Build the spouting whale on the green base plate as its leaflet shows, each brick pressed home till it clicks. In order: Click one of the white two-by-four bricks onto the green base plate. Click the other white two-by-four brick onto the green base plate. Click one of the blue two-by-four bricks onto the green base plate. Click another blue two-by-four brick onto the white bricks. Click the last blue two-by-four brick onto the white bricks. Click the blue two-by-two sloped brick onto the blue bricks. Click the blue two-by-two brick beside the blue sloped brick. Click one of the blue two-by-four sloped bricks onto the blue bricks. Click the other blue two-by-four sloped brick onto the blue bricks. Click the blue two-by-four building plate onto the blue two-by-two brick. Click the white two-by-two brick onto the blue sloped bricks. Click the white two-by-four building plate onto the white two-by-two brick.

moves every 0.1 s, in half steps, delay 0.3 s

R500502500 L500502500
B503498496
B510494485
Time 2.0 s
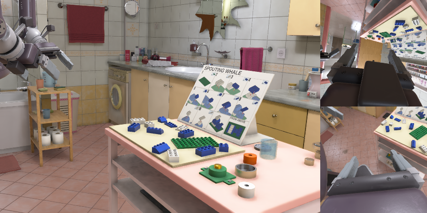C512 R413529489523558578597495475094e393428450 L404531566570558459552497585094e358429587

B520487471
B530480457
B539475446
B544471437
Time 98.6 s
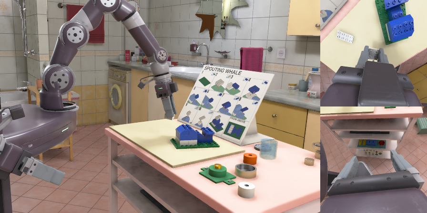C512 R440575421559558556571495430094e404473396 L513572555527596494475501403030e452469544

L535498444499466490500
L530506453499472490500
L519514470498480492500
L510516485499486494500
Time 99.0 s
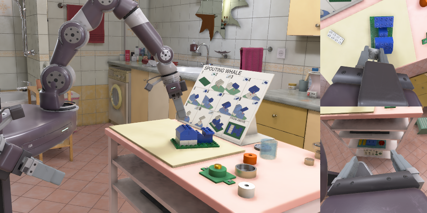C512 R440575421559558556571495430094e404473396 L521569542532595502503501400030e454468536

L503512495
hold
hold
hold
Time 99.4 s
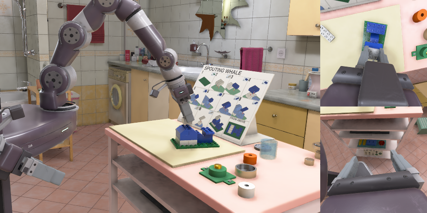C512 R441575421559558556571495430094e404473396 L526572535536593508519501402030e457470531

L497508501
L496512502497498501500
L499512502
L499510502500500500500
hold
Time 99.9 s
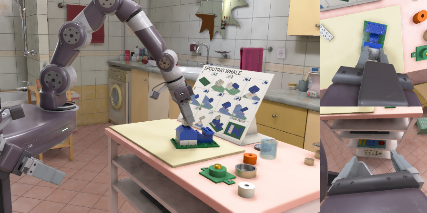C512 R440575421559558556571495430094e404473395 L526573535537593508520501402030e457471531

L498504499
hold
hold
L500512500
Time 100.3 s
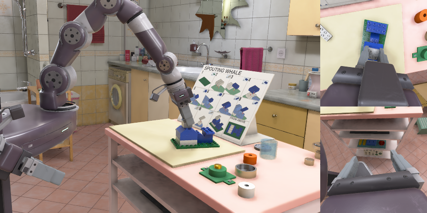C512 R440575421559558556571495430094e404473395 L526574535537593507520500402030e458471531

L500520500
L502524501
L503528499
L504532500
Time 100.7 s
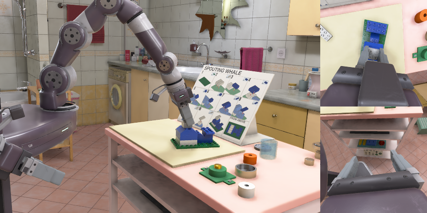C512 R440575421559558556571495430094e404473395 L526575535537593508520500402030e458472531

L504536500
hold
hold
L502522501
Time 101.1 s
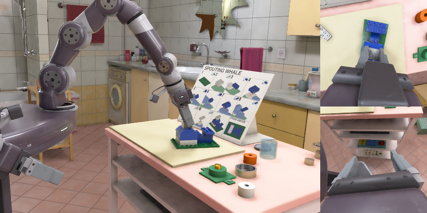C512 R440575421559558556571495430094e404473395 L526575535537593508520500402030e459472531

L500508500499500502510
L500506500
hold
hold
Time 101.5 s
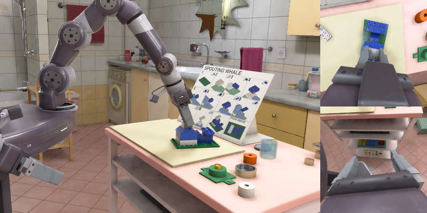C512 R440575421559558556571495430094e404474395 L526575535537592508520500402030e459472531

L497496501
L499482502
L501464503500502500500
L500446512501510506500
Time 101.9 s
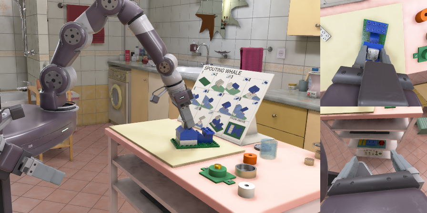C512 R440575421559558556571495430094e404473396 L526576535537593508520500402040e459472531

L499442523501520510539
L498474551500528512500
L498512577500530512500
L499534592501532510500
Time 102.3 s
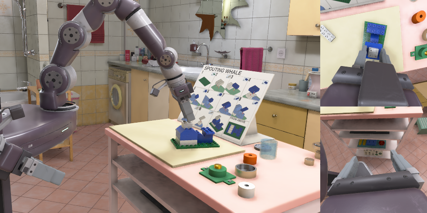C512 R441575421559558556571495430094e404473396 L526570535536593507519500402040e455469531

L497540595501532506500
L495540594500532500500
L495540594500534496500
L496538592501532491500
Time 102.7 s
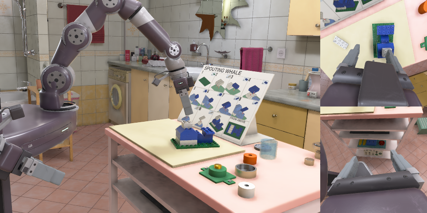C512 R440575421559558556571495430094e404473396 L526567550529596498495500400079e457471540

L495536587499530490500
L495534575498526489500
L495532561498522489500
L495530537498516492500
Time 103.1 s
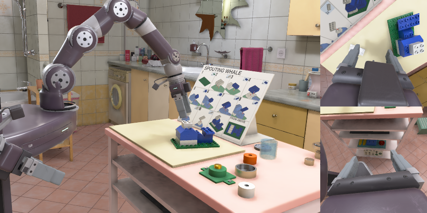C512 R440575421559558556571495430094e404473395 L526575569530595490471499404079e461477553

L496526517499510494500
L498514506500506496500
L499506502
L498502499500500500500
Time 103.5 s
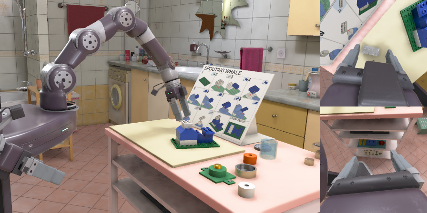C512 R440575421559558556571495430094e404473395 L526581582535592482457499410079e462484564

hold
L500504500
L501516498
L501528498
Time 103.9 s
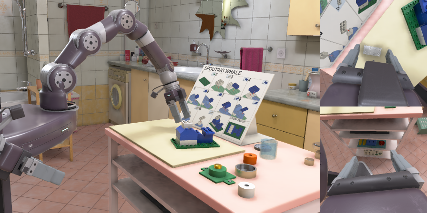C512 R440575421559558556571495430094e404473396 L526583583536591481453500412079e462486566

L501534498
L500534500
L500526500
L500516500500500500500
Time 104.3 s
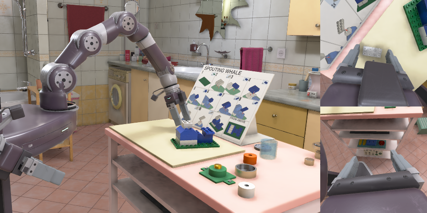C512 R440575421559558556571495430094e404473396 L526587583536591481453500412079e464487566

L498508499
hold
hold
L500502500500500500474
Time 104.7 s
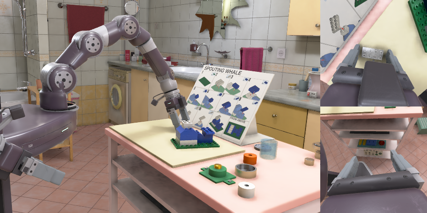C512 R440575421559558556571495430094e404473396 L526592583536591480453499412079e465491567

hold
hold
hold
hold
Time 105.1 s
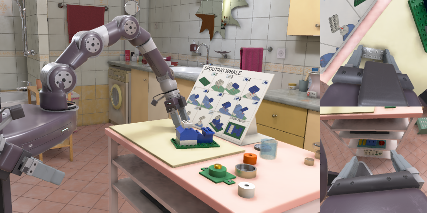C512 R440575421559558556571495430094e404473396 L526592583536591480453499412062e466491567

hold
L500482500501496503500
L501460498502490504500
L500436488505482508500
L503422473505476510500
L504418448504470512500
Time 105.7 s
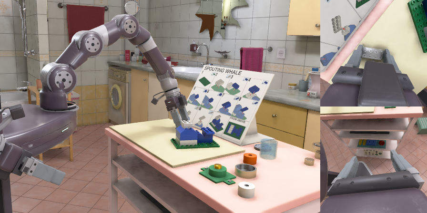C512 R441575421559558556571495430094e404473395 L526590583535592481454499411062e465490567

L505424421502466511500
L506444397500462507500
L505464384499462502500
L503478379499464494500
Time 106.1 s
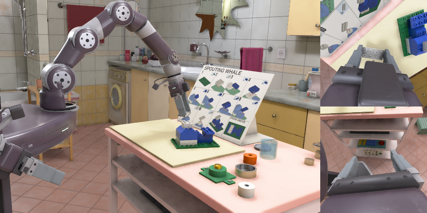C512 R440575421559558556571495430094e404473396 L527573574531595491474500404062e461479557

L503486379499466490500
L502494392499470487500
L500500410499474487500
L500506436498482489500
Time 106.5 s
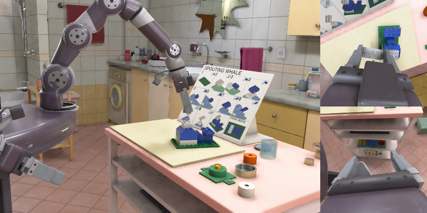C512 R441575421559558556571495430094e404473396 L527566551532595501501501400062e456471541

L500512460497488493500
L500510481
hold
hold
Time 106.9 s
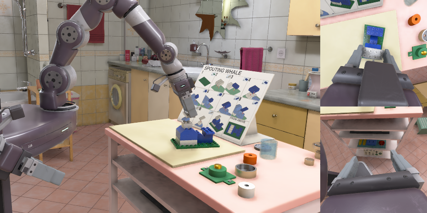C512 R440575421559558556571495430094e404473396 L527566534538592508519500402062e454468531

hold
L495506508
L490510515502498501500
L491514514
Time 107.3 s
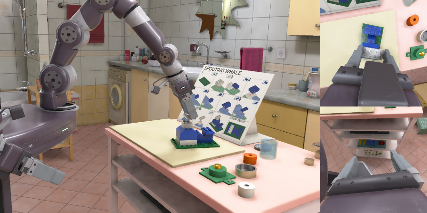C512 R440575421559558556571495430094e404473396 L528567533539592508520500402062e454469530

L496516507501500503500
L497516501
L498512499500500500500
L499510502
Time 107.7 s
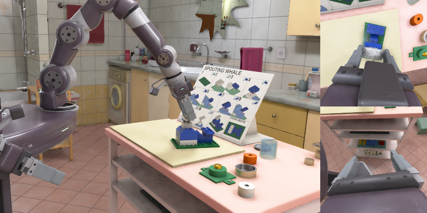C512 R440575421559558556571495430094e404473395 L526569535538592509521500402062e454469530

L499508502
hold
hold
L500512500
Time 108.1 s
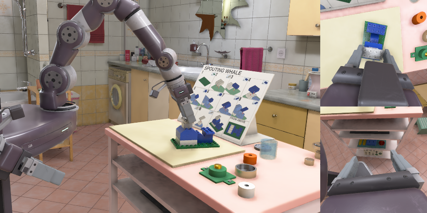C512 R440575421559558556571495430094e404473395 L526571535538592508521501402062e456470531

L502520501
L502524501
L503526502
L504532500
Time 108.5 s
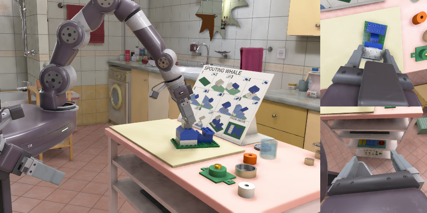C512 R440575421559558556571495430094e404473395 L526572535538592509521501402062e456470531

L504536500
hold
hold
L502520501499500502500
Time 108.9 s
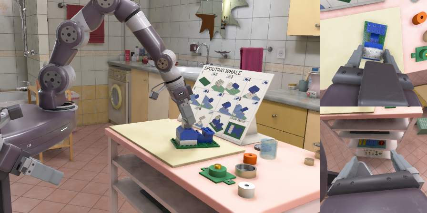C512 R440575421559558556571495430094e404473395 L526572535538592509521501402062e457471531

L500508500500500500510
L500504500
hold
hold
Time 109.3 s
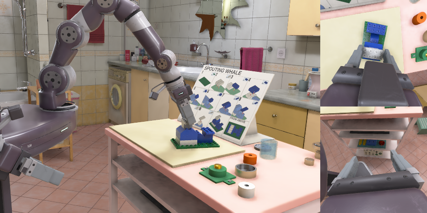C512 R440575421559558556571495430094e404474395 L526572535539592509521501402062e456471531

L497498501
L497482501
L493462500
L474442496
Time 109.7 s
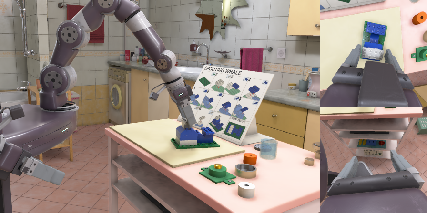C512 R440575421559558556571495430094e404473396 L526572535539592509521501402072e456471530

L456428491
L448428488
L448438488502498501500
L459456490
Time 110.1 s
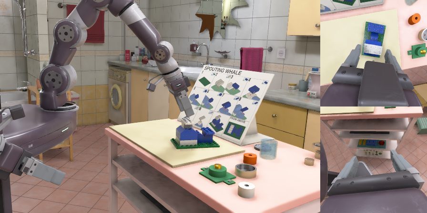C512 R441575421559558556571496430094e404473396 L523563534539592509521500402072e450467530

L471474493
L483490496
hold
hold
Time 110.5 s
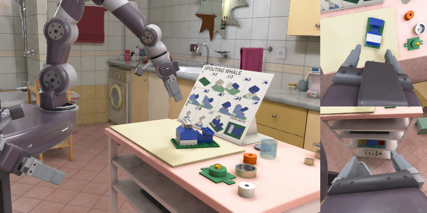C512 R440575421559558556571495430094e404473396 L513551532539591510521501402072e435460530

hold
hold
hold
hold
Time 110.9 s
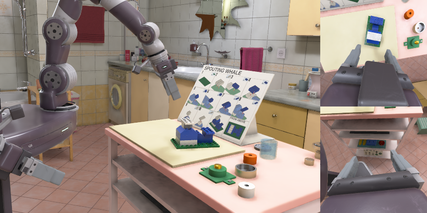C512 R440575421559558556571495430094e404473396 L512550532539592510521501402072e432459530

hold
hold
hold
hold
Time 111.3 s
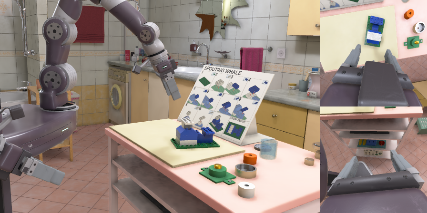C512 R440575421559558556571495430094e404473396 L512550532539592510521501402072e433459530

hold
hold
hold
hold
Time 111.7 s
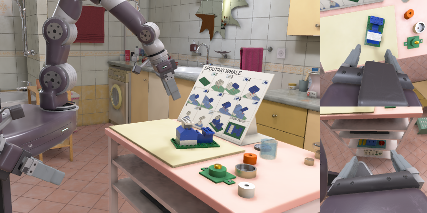C512 R440575421559558556571495430094e404473396 L512550532539592510521501402072e433459530

done
